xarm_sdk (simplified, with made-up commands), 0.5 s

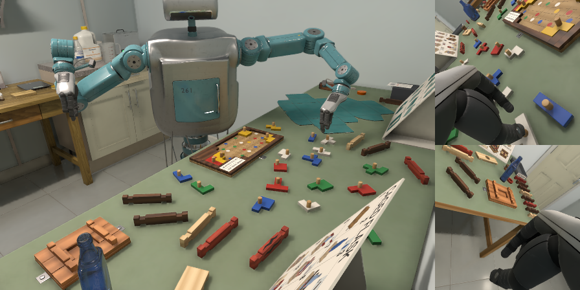R 380 -441 975, 0 0 -100, 100 0 0, 12, tips 15 28 125, 15 65 126, 7 43 74. L 403 471 840, 0 -1 -100, -62 79 0, 12, tips 15 -28 124, 15 -66 126, 6 -44 74. Base. Camera 1410 -153 1310, -89 17 -43, 20 98 -3
right.set_servo_cartesian([380.4, -440.7, 975.5, 179.8, 0.0, 90.0])
right.set_gripper_position(104)
right.move_thumb(14.8, 27.5, 124.7)
right.move_index(15.3, 65.3, 125.7)
right.move_middle(6.5, 43.4, 74.1)
left.set_servo_cartesian([403.4, 471.2, 840.2, -179.7, -0.4, -141.9])
left.set_gripper_position(105)
left.move_thumb(15.1, -28.1, 124.3)
left.move_index(15.1, -66.1, 125.9)
left.move_middle(6.4, -43.7, 74.3)
base.move(0.0, 0.0, 0.0)

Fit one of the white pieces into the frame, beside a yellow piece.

right.set_servo_cartesian([380.4, -440.8, 975.2, 179.8, 0.0, 90.0])
right.set_gripper_position(105)
right.move_thumb(14.6, 27.8, 124.1)
right.move_index(15.3, 65.7, 125.9)
right.move_middle(6.5, 43.3, 74.1)
left.set_servo_cartesian([410.0, 483.6, 833.3, -179.9, 0.0, -136.6])
left.set_gripper_position(99)
left.move_thumb(15.0, -28.2, 124.3)
left.move_index(14.9, -65.9, 125.8)
left.move_middle(6.3, -43.8, 74.4)
base.move(-0.1, 0.1, 0.0)
